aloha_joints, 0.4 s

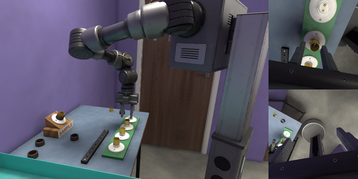R joints 150 25 -138 117 -52 41 -172, 453 -239 485, 0 0 -100, -26 -97 0, 110. L joints 74 27 -113 123 -71 -28 125, 347 191 81, 0 0 -100, -86 -51 0, 38. Torso joints 859. Camera -242 795 453, 65 -72 -26, -74 -68 4
[1.300, 0.470, -1.976, 2.138, -1.244, -0.485, 2.176, 0.35, 2.624, 0.433, -2.404, 2.038, -0.914, 0.707, -3.010, 1.00, 0.859]

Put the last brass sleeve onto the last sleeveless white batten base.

[1.354, 0.387, -1.923, 1.873, -1.212, -0.320, 1.908, 0.42, 2.625, 0.433, -2.405, 2.037, -0.914, 0.708, -3.011, 1.00, 0.859]
